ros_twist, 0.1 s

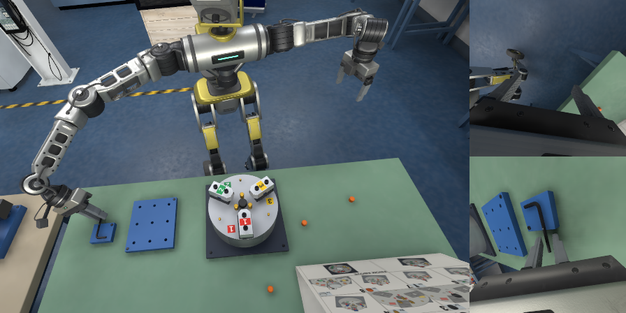R 474 -540 24, 26 48 -84, -13 -84 -52, 20. L 290 401 181, -1 0 -100, 98 18 -1, 100. Base. Camera 882 -134 757, -58 9 -81, 23 97 -6

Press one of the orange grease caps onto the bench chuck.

right_twist: {linear: {x: -0.005, y: -0.011, z: 0.019}, angular: {x: 0.00, y: 0.00, z: 0.00}}
right_gripper: {position: 0.020}
left_twist: {linear: {x: 0.000, y: 0.000, z: 0.000}, angular: {x: 0.00, y: 0.00, z: 0.00}}
left_gripper: {position: 0.100}
cmd_vel: {linear: {x: 0.000, y: 0.000}, angular: {z: 0.00}}
